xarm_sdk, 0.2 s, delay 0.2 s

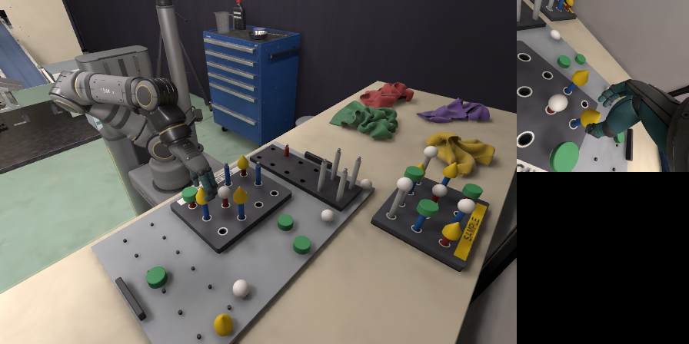R 395 -78 125, 0 0 -100, 100 -9 0, 45, tips 13 11 105, 20 68 105, 5 68 105. Base. Camera 799 -297 514, -57 55 -61, 70 71 -1
arm.set_servo_cartesian([394.9, -77.6, 125.4, -179.9, 0.1, 85.1])
arm.set_gripper_position(473)
arm.move_thumb(12.6, 10.8, 104.6)
arm.move_index(20.0, 68.4, 105.2)
arm.move_middle(5.5, 68.1, 105.3)
base.move(0.0, 0.0, 0.0)

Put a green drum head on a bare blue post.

arm.set_servo_cartesian([456.9, -19.4, 156.8, -179.9, 0.1, 91.9])
arm.set_gripper_position(538)
arm.move_thumb(12.6, 8.0, 104.6)
arm.move_index(19.5, 70.9, 105.1)
arm.move_middle(5.4, 71.0, 105.2)
